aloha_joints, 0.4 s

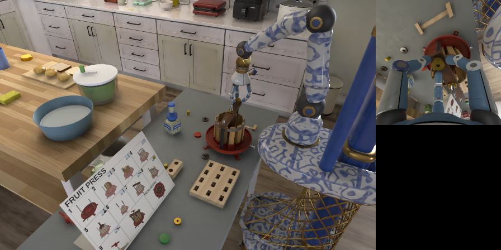R joints -2 3 -13 126 1 51 -136, 383 -62 1003, 0 0 -100, -55 83 0, 37, tips 0 -26 147, 23 13 146, -23 14 146. Torso joints 534. Base. Camera 73 1051 1703, 38 -70 -61, -89 -47 -1
[-0.036, 0.052, -0.235, 2.198, 0.020, 0.890, -2.366, 0.26, 0.000, -0.026, 0.147, 0.023, 0.013, 0.146, -0.023, 0.014, 0.146, 0.534, 0.000, 0.000, 0.000]

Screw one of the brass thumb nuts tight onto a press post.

[-0.008, 0.055, -0.207, 2.202, 0.020, 0.885, -2.989, 0.14, 0.000, -0.018, 0.147, 0.015, 0.008, 0.147, -0.016, 0.009, 0.147, 0.534, 0.000, 0.000, 0.000]
